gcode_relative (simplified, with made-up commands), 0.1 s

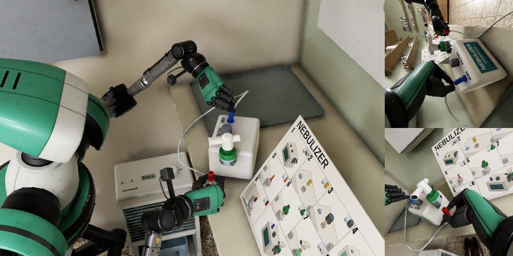R 445 102 106, 3 93 -37, 100 -3 -2, 2, tips 15 35 124, 16 59 125, 7 45 63, -10 43 56, -22 42 51. L 505 334 166, 75 3 -66, -2 100 3, 0, tips 16 -37 126, 18 -53 126, 7 -45 63, -10 -43 56, -22 -42 51. Base. Camera 487 -606 867, -9 77 -64, 100 6 -7

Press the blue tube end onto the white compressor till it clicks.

T1 G91 G1 X0.0 Y0.0 Z0.0 A0.0 B0.0 C0.0 S0.0
T2 G91 G1 X-2.9 Y-1.5 Z-1.5
T2 M100 (thumb) 0.5 -0.9 -0.5
